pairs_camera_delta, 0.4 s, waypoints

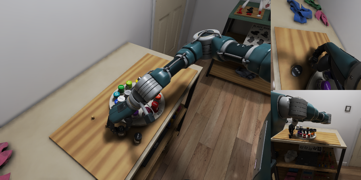R -57 156 636, 1 71 70, -98 13 -12, 25, tips 15 26 125, 24 66 126, 7 66 126, -10 40 66, -21 39 60. Base. Camera 609, -1 -71 -71

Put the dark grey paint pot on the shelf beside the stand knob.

position x=+0 y=+1 z=+2 rotation rx=+0.1 ry=+0.1 rz=+0.0 grip=-17 thumb thumb_x=+2 thumb_y=+25 thumb_z=-9 index index_x=-3 index_y=-15 index_z=-5 middle middle_x=-1 middle_y=-12 middle_z=-6 ring ring_x=+0 ring_y=+1 ring_z=-2 little little_x=+0 little_y=+0 little_z=-2 | base forward=+0 left=+0 turn_left=+0.0
